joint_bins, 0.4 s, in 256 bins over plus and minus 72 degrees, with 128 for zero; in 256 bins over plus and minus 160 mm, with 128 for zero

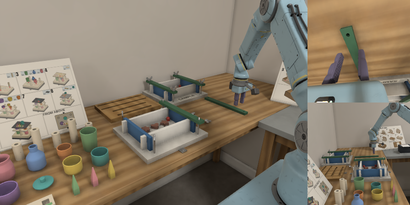R joints 36 46 -2 94 -10 47 -52, 505 -335 851, 0 1 -100, -1 100 1, 36. Torso joints 497. Camera -42 525 1251, 75 -53 -39, -58 -82 -1

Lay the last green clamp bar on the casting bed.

128 129 128 128 128 127 128 127 128
